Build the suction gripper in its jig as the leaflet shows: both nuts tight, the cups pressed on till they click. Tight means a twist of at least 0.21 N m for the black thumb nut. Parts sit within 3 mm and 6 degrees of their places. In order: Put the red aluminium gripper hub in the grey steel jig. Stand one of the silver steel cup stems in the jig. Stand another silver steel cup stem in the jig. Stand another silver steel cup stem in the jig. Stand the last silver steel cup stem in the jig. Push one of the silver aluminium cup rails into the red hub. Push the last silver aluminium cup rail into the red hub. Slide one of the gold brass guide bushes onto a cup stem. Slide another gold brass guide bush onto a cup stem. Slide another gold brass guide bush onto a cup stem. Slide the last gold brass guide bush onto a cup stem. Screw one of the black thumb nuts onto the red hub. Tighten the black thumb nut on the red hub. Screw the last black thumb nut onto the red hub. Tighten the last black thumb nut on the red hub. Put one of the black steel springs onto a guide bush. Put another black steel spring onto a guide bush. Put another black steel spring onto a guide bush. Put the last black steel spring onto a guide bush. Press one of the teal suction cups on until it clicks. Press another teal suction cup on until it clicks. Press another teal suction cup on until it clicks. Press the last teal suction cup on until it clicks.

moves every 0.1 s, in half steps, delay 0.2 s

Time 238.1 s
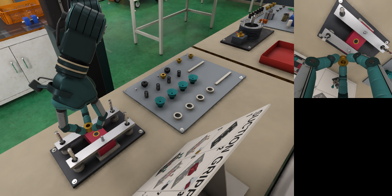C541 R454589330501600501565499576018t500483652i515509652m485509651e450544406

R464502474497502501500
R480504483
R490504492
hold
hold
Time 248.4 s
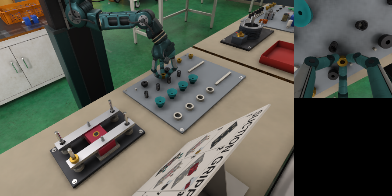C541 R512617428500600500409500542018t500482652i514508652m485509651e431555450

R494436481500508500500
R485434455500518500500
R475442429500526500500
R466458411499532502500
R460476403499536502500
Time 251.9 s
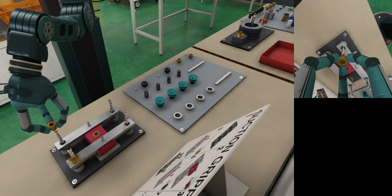C541 R432592338500600500537500593018t500482651i514508652m485509652e439550418

R499514502i490492494m509492494
R500518500i490492494m509492495
R500524500i490492494m509492495
R500532500i490492494m509492495
R500536500i490492494m509491495
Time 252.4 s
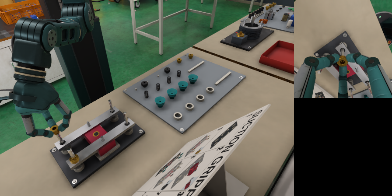C541 R432597338500600500537500593018t500482651i514508652m485509651e439551419

R500534500i490492494m509491495
R500530500i490492494m509491494
R500522500i490492494m509491494
R502514501i490492494m509491494
R501510503i490492494m509491495
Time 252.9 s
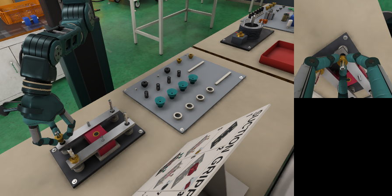C541 R432606338500600500537500593018t500482651i514508652m485509652e439551420

R499510502i490492494m509491495
R500506500i490491494m509491495
R500502500i490491494m509491494
Ri490491494m509491494
Ri490491494m509491494
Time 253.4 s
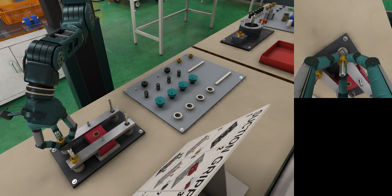C541 R432609338500600500537500593018t500482651i514508652m485509652e439551420

Rt500507497i493493496m507493496
Rt500502499i497498499m502498499
Rt500499500i501500500m499500500
Rt500499500m499501500
Rt500498500i501501500m499501500
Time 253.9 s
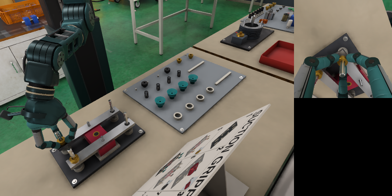C541 R432609338500600500537500593019t500482652i515509652m484509652e439551420

Rt500498500i502501500m498501500
Rt500497500m498501500
Rt500499500m498501500
hold
hold
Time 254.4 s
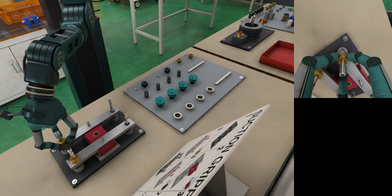C541 R432608338500600500537500593026t500478652i518510652m481511652e439551420

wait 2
R500490500
R500476500
R500456500t500499500i502501500m499501500
R500438500
R503426503t500498501i502501500
R508424509502498501500m499501501
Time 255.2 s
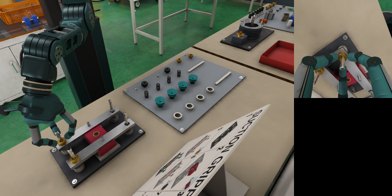C541 R432601338500600500537500593027t500478652i519511652m481511652e439551420

R528436530502496501500i501501500
R549454556500492500500
R562484575500490500500
R567508583503488499500
R571518586503488499500
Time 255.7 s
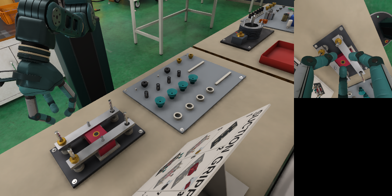C541 R439585346500600499532501595031t500476653i520512652m479512653e442553427

R568518581502488501500
R568518581502488501500
R570520582501488498500
R568520581501490498500
R569518584503490499500
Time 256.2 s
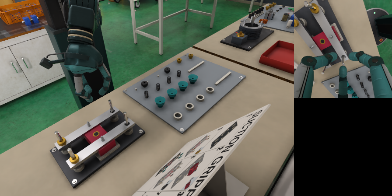C541 R458589370499600500521501598031t500476653i520512652m479512653e440555447

R569516584503488499500
R568518581501488498500
R568518581501488498500
R570518582503488499500
R570518582503488499500
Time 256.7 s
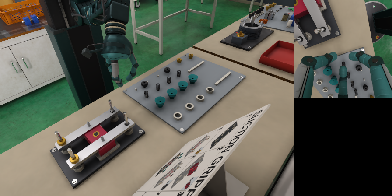C541 R477594393499600499511501599031t500476653i521512652m479512653e432555454

R570518582503488499500
R572518583503488499500
R572518583503490499500
R569518584503490499500
R571518584503488499500
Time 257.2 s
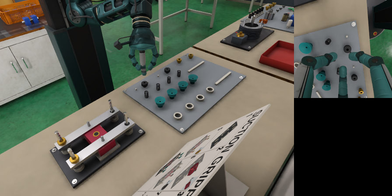C541 R496599416500600499499501600031t500476653i521512652m479512653e434555449

R572516583503488499500
R572516583502488501500
R572518583502488501500
R570516582503488499500
R565514576503490499500
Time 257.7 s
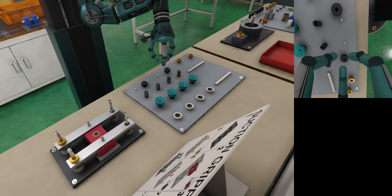C541 R515604439500600499488501599031t500476653i521512652m479512653e450555449

R559514570503490499500
R546514557503492499500
R536514544503494499500
R523514526
R511512512500498500500
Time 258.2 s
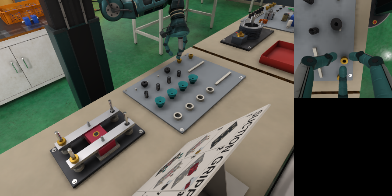C541 R531608458500600500479500598031t500476653i521512652m479512653e465551456

R504506506
hold
hold
hold
R499510497
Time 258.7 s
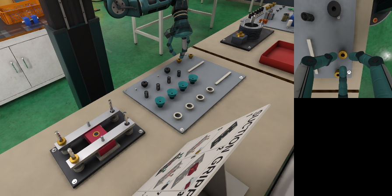C541 R533610460500600500478500598031t500476653i521512652m479512653e467551457

R499520497
R501528498
R500530500
R500522500
R500514500
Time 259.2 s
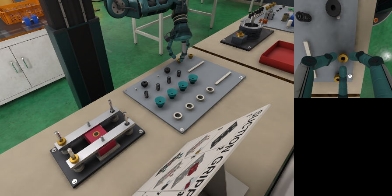C541 R533616460500600500478500598031t500476653i521512652m479512653e467551457

hold
hold
hold
Rt500506500i496498500m505497500
hold
Rt500506500i496498500m505497500
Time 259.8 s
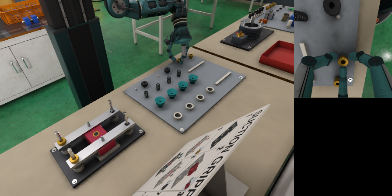C541 R533617460500600500478500598031t500476653i520512652m479512653e467550457

Ri496497500m504498500
Rt500504498i496498498m505497497
Rt500507497i492495496m509495495
Rt500507496i492495495m510494494
Rt500507496
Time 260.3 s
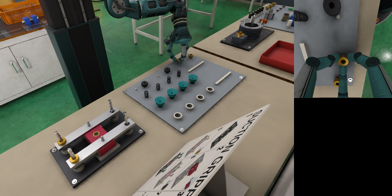C541 R533617460500600500478500598019t500483653i516509652m485509652e467551457

R500494500i492495496
R500484500t500507497
R494474487
R482468467500502500500
R469466441
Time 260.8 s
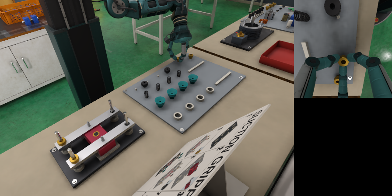C541 R533614459500600500478500598018t500483652i516509652m485509652e466551456

R457470419500502500500
R452474408500504500500i491494495
R451476406t500508497i489494495m511494495
R450478403499504502500t500509496i488493494m512493494
R449480405t500510495
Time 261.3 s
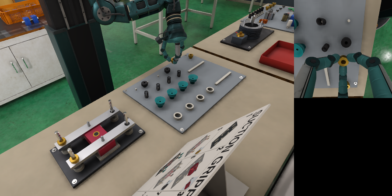C541 R522606437501600501481499598018t500483652i516509652m485509652e452555449

R451480406498504499500
R451480406498504499500i488492493m512493493
R451478406
R452478404497504501500
R450480403
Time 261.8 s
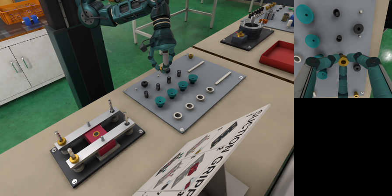C541 R508600411500600501484499599018t500484652i516509652m485508652e443555447

R451480406498504499500
R451480406
R452480404497504501500
R452480404
R452480404499504502500
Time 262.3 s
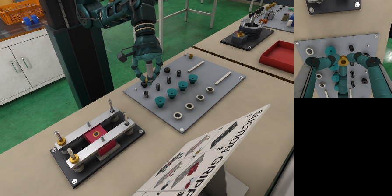C541 R494594385500600501488500599018t500484652i516509652m485508652e444555444

R454480409
R457482414498502499500
R461488426498502499500
R467492441
R478496457497502501500
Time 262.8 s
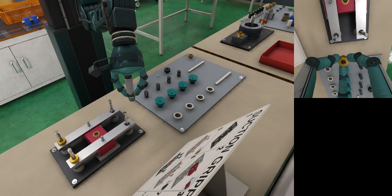C541 R481590360501600501490499599018t500484652i516509652m485508652e449554432

R488500473t500508497i490493495m510494495
R494500487500502500500t500506498i492494496m508496497
Ri492494496
R500500500i492494496m508495496
Rt500507497
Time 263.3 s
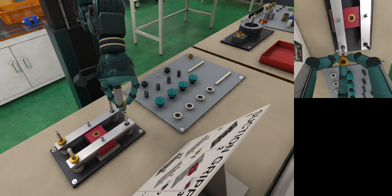C541 R478590354500600501491499600018t500483652i516509652m485509652e449553427

hold
R502506501
R504516501
R504522501
R501518503
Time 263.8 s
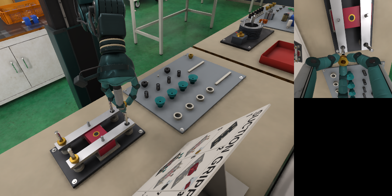C541 R478591354500600500491500600018t500483652i516509652m485509652e449553428

R500512500
R500512500
R500516500
R500522500
R500528500
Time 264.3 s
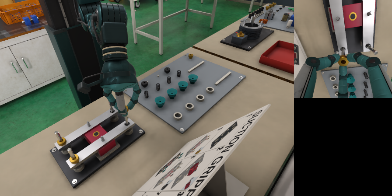C541 R479596354500600501491499600018t500483652i516509652m485509652e449553429

R500534500
R500536500
R500532500
R499526502
R499518502
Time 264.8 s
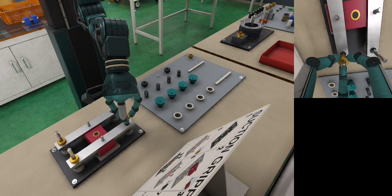C541 R479605354500600501491499600018t500483652i516509652m485509652e448553430

R500512500
R500510500
R500506500
hold
hold
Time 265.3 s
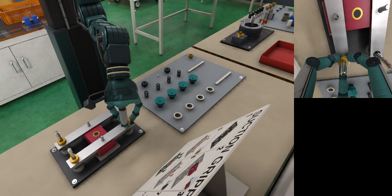C541 R478608354500600500491500600018t500483652i516509652m485509652e448553430

R500502500t500505498i494495497m506496497
Rt500502499i498498499m502499499
Rt500499500i501500500m499500500
Rt500498500m499501500
Rt500498500i501501500m499501500
Rt500497500i502501500m498501500
